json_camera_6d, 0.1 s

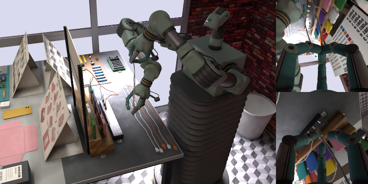R -28 94 1487, -43 87 25, -67 -12 -73, 28, tips 0 -21 147, 19 11 147, -19 11 146. L -25 -139 1272, -47 61 64, -41 50 -77, 0, tips 0 6 134, 8 -5 133, -5 -3 134. Base. Camera 1116, 3 -81 -59
{"right": {"position": [-0.028, 0.094, 1.487], "rotation": [0.601, 0.486, -0.634, -0.671, -0.123, -0.731], "gripper": 0.028, "thumb": [0.000, -0.021, 0.147], "index": [0.019, 0.011, 0.147], "middle": [-0.019, 0.011, 0.146]}, "left": {"position": [-0.025, -0.139, 1.272], "rotation": [0.786, 0.618, -0.015, -0.406, 0.498, -0.766], "gripper": 0.000, "thumb": [0.000, 0.006, 0.134], "index": [0.008, -0.005, 0.133], "middle": [-0.005, -0.003, 0.134]}, "base": [0.000, 0.000, 0.000]}

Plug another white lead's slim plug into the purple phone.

{"right": {"position": [-0.027, 0.094, 1.486], "rotation": [0.602, 0.486, -0.634, -0.671, -0.123, -0.731], "gripper": 0.020, "thumb": [0.000, -0.016, 0.147], "index": [0.015, 0.008, 0.147], "middle": [-0.016, 0.009, 0.146]}, "left": {"position": [-0.025, -0.139, 1.272], "rotation": [0.786, 0.618, -0.015, -0.406, 0.498, -0.766], "gripper": 0.000, "thumb": [0.000, -0.004, 0.126], "index": [-0.004, 0.002, 0.123], "middle": [0.007, 0.004, 0.123]}, "base": [0.000, 0.000, 0.000]}
